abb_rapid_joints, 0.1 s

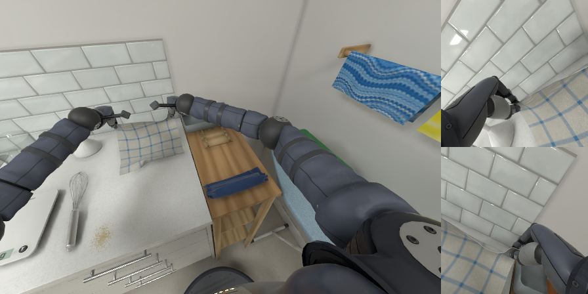R joints 76 15 -77 62 32 -43 66, 784 -19 1028, 36 26 -90, 93 -1 37, 0, tips 12 43 124, 17 53 126, 7 45 63, -10 43 56, -22 41 51. L joints 71 30 -65 69 28 -52 45, 787 218 1029, 37 7 -93, -93 1 -37, 0, tips 13 -41 125, 17 -50 125, 6 -45 63, -10 -43 56, -22 -42 51. Torso joints 729. Base. Head -20 46. Camera 126 -28 1442, 66 -24 -72, -34 -94 0
T_ROB_R: MoveAbsJ [76.1,14.6,-76.7,61.5,32.1,-43.5,65.6], vmax, fine, tool0;
T_ROB_R: g_MoveTo 0.0;
T_ROB_R: Set_thumb [12.2,43.5,124.1];
T_ROB_R: Set_index [16.5,52.7,126.0];
T_ROB_R: Set_middle [6.7,44.9,62.8];
T_ROB_R: Set_ring [-10.0,43.2,55.9];
T_ROB_R: Set_little [-21.7,41.5,51.0];
T_ROB_L: MoveAbsJ [70.7,30.1,-65.1,68.8,28.1,-52.5,44.7], vmax, fine, tool0;
T_ROB_L: g_MoveTo 0.0;
T_ROB_L: Set_thumb [12.8,-40.5,124.8];
T_ROB_L: Set_index [17.4,-49.8,125.2];
T_ROB_L: Set_middle [6.4,-44.8,62.8];
T_ROB_L: Set_ring [-10.1,-43.3,55.7];
T_ROB_L: Set_little [-21.9,-41.8,50.7];
Set_torso [728.6];
Set_base [0.0,0.0,0.0];
Set_head [-20.1,45.7];

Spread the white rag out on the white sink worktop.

T_ROB_R: MoveAbsJ [77.1,16.3,-76.0,66.4,32.5,-47.9,66.3], vmax, fine, tool0;
T_ROB_R: Set_thumb [18.1,67.2,113.6];
T_ROB_R: Set_index [21.3,27.2,114.3];
T_ROB_R: Set_middle [6.7,44.9,62.7];
T_ROB_R: Set_ring [-10.4,42.8,55.8];
T_ROB_R: Set_little [-21.2,41.0,51.4];
T_ROB_L: MoveAbsJ [70.9,32.1,-64.4,73.4,28.8,-55.5,45.2], vmax, fine, tool0;
T_ROB_L: Set_thumb [17.9,-66.1,113.7];
T_ROB_L: Set_index [21.2,-26.3,113.6];
T_ROB_L: Set_middle [6.4,-44.6,63.1];
T_ROB_L: Set_ring [-10.2,-43.0,55.7];
T_ROB_L: Set_little [-21.2,-40.9,51.4];
